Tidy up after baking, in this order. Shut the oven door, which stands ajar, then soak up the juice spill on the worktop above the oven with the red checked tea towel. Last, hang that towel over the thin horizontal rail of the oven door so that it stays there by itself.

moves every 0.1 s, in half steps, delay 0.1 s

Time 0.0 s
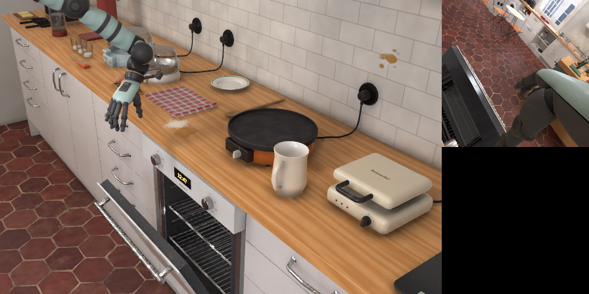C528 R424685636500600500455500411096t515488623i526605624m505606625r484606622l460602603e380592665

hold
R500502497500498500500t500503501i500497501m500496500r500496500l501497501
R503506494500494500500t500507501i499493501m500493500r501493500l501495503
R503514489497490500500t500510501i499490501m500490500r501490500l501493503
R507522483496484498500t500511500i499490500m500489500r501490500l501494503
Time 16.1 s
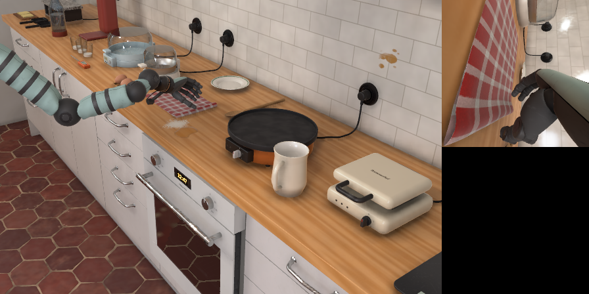C528 R475694700576564503503492600059t515510624i524584626m505584625r486584622l464584609e368681647

R506510500500500500500
R503512500
R503510500
R503510500
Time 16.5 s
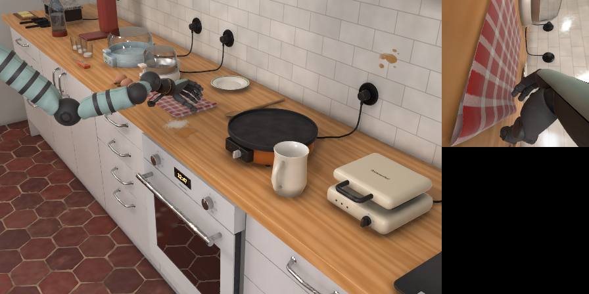C528 R476696700576564503503492600059t515510624i524584626m505584625r486584622l464584609e368681647

R503510500
R500512500
R500512500
R500510500
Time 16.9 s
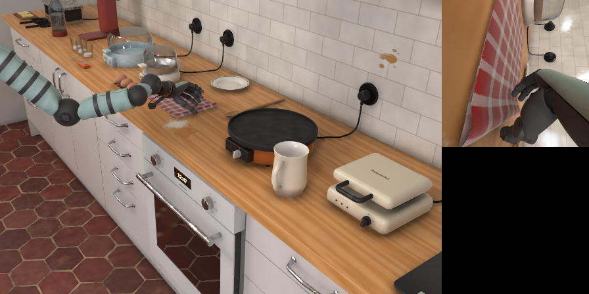C528 R476699700576564503503492600059t515510624i524584626m505584625r486584622l464584609e367682647

R500510500
R499500499
R499498499
hold
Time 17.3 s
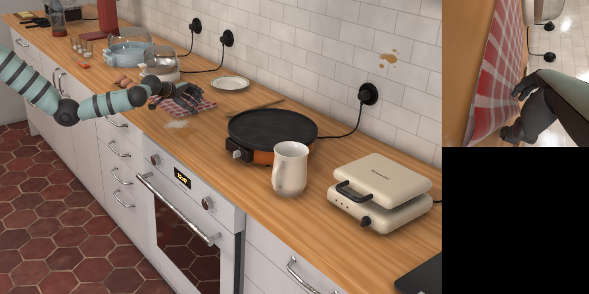C528 R476699700576564503503492600059t515510624i524584626m505584625r486584622l464584609e367682647

hold
Ri500500499
hold
Rt500503500i500498500m500496500r500497500l501495500
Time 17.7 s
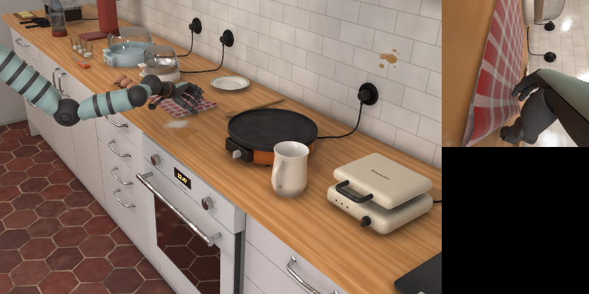C528 R476699700576564503503492600059t515510624i524584625m505584625r486584622l464584609e367682647

Rt500505500i499494500m500495500r500495500l501494500
Rt500505500m500495500r500495500l501494500
Rt500504500i500495500m500495500r500495500l501494500
Rt500504500i500495500m500495500r500495500l501494500
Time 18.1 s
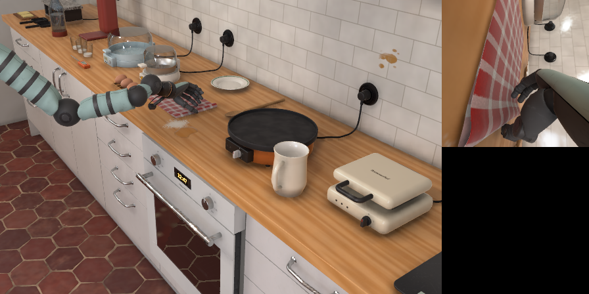C528 R476699700576564503503492600049t515515624i523578625m505578625r486579622l466577609e367682647

Rt500504500m500495500r500495500l501494500
Rt500504500i500496500m500495500r500495500l501494500
R500502500t500504500i500495500m500495500r500495500l501495500
Rt500504500m500495500r500495500l501495500
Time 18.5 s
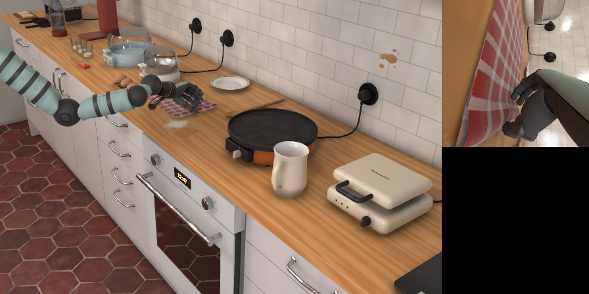C528 R476699700576564503503492600039t515519624i523574625m505572625r487572622l467569609e367682647

Rt500504500i500495500m500495500r500495500l501495500
R499502499t500505500i500495500m500495500r500495500
Rt500505500i500495500m500495500r500495500l501496500
Rt500505500i500495500m500495500r500495500l501496500
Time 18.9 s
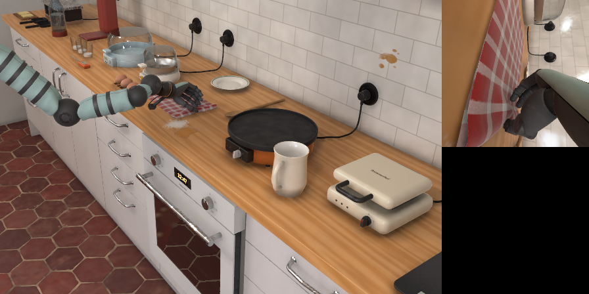C528 R476699700577564503503492600029t515524625i523570626m505565625r488566622l468564609e367682647

Rt500505500i499495500m500495500r500495500l501496500
Rt500505500i499494500m500495500r500495500l501496500
R500504500t500506500i499494500m500495500r500495500l501496500
Rt500506500i499493500m500495500r500495500l501496500
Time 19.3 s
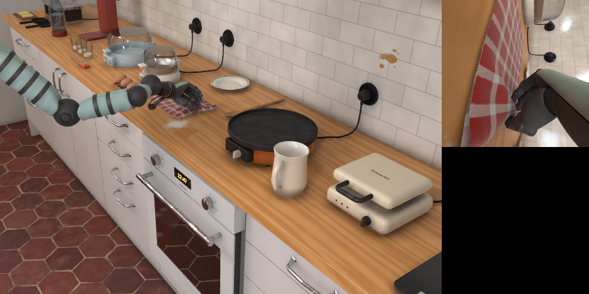C528 R476699700577564503503492600018t515529625i522565626m505559625r488560622l469559609e367682647

R499502499t500506500i499492500m500495500r500494500l501496500
Rt501507500i499492499m500495500r500494500l501496500
Rt501507500i499491499m500494500r501494500l501496500
Rt501508500i499491499m500494500r501494500l501496500
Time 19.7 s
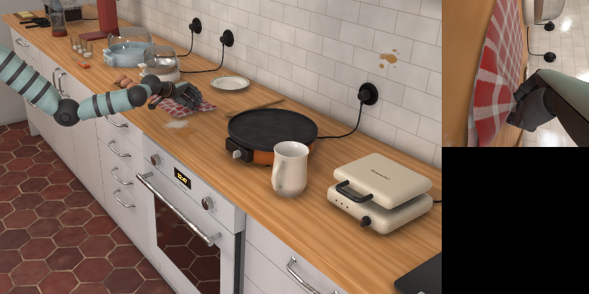C528 R476698700577564503503492600006t515535625i521558626m505553626r489553622l470554609e367682647

Rt500508499i499492499m500494499r501494500l501496500
Rt500509499i499491498m500495499l501496500
Ri499493498m500498499
Rt502521492i499488495m500493496
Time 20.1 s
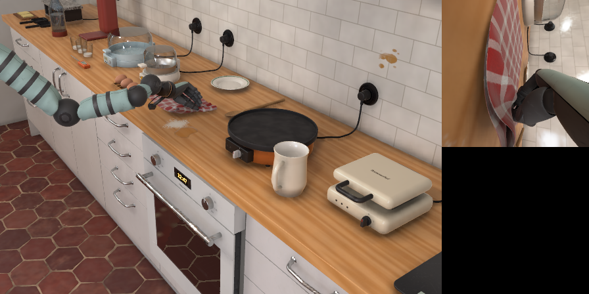C528 R476698700577564503503492600000t514538626i521554627m505551627r489547622l471549609e367682647

Rt505537482i498479491m500487493
R500504500t508547472i498472487m500482491
hold
hold
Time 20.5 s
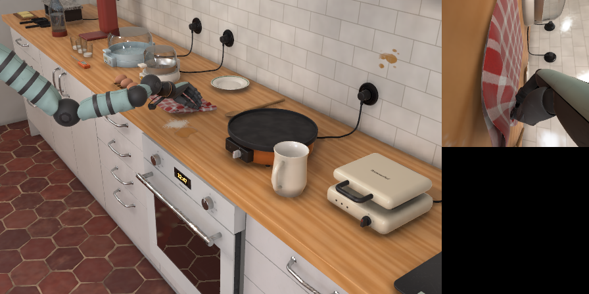C528 R476699700577564503503492600000t512541625i521550626m505552628r489547622l472549609e367682647

Rm500482490
hold
hold
Rt509544473
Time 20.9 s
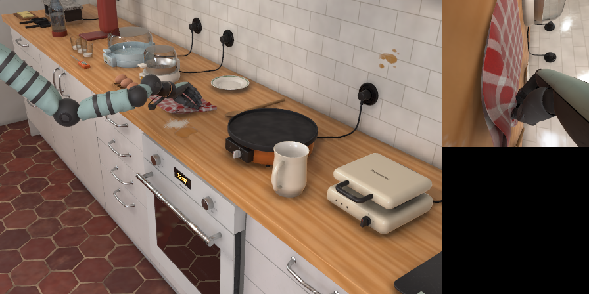C528 R476699700577564503503492600000t512541625i521550626m505552628r489547622l472549609e367682647

hold
hold
R500496497
R499488496
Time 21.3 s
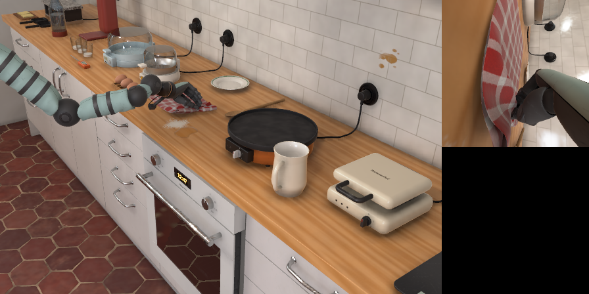C528 R476698700576564503503492600000t512541625i521550626m505553628r489547622l472549609e367682647

R500476494
R502464493
R501454489
R500450482500502500500
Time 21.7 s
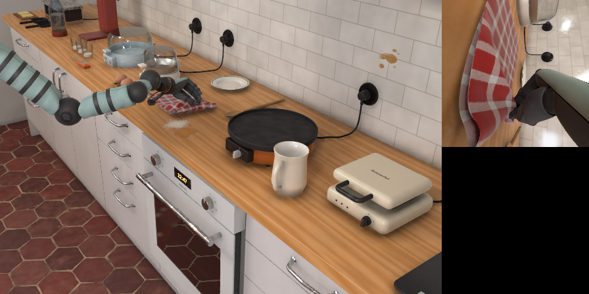C528 R476691698577564503503492600000t512541625i521550626m505553628r489547622l472549609e369680646

R499452472500508500500
R496458460500514500500
R494468449500518500500
R496478439500524500500
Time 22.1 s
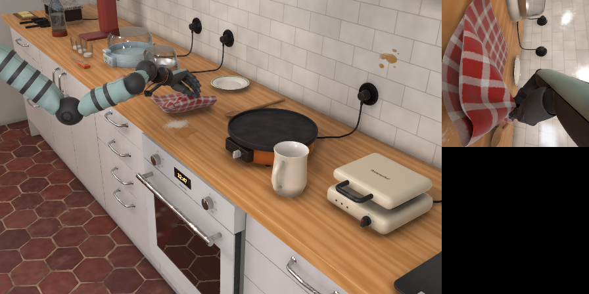C528 R475682690577564496512492599000t512541625i521550626m505553628r489547622l472549609e370680643

R495486429500528500500
R494494425500530500500
R494498422500530500500
R494502425500528500500
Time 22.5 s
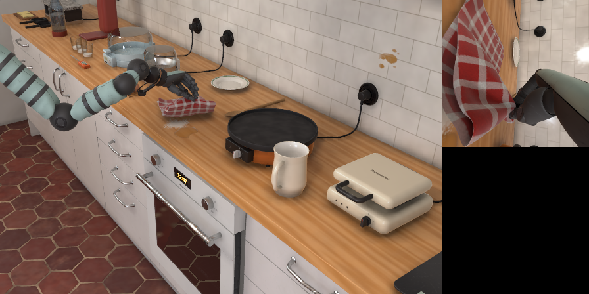C528 R474680672574564479534492594000t512542625i521550626m505553628r489547622l472549609e364685640

R495508432500522500500
R496514439499518501500
R497516452499512501500
R497516467499506499500
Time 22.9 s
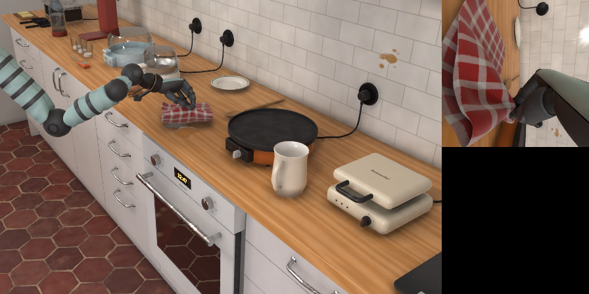C528 R473683659570565469546492588000t512542625i521550626m505553628r489547622l472549609e360688637

R498516477t510543474
R499512487
R500506494
hold
